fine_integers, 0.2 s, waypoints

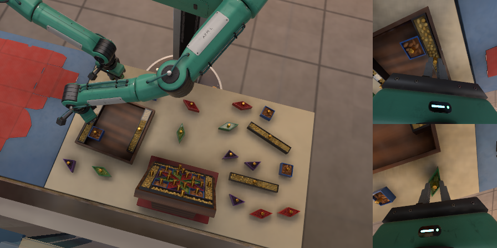R 339 -207 41, 0 0 -100, -10 -99 0, 24. L 551 -213 52, 1 1 -100, -49 -87 -2, 11. Base. Camera 806 247 1139, -33 -7 -94, -35 93 5
33871,-20684,4055,-31332,1568,-67,2391,55070,-21343,5223,-30238,7995,-158,1118,0,0,0

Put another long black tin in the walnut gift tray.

33878,-20698,4037,-31337,1570,-61,2391,55082,-21377,5241,-30229,7993,-215,17,6,0,2
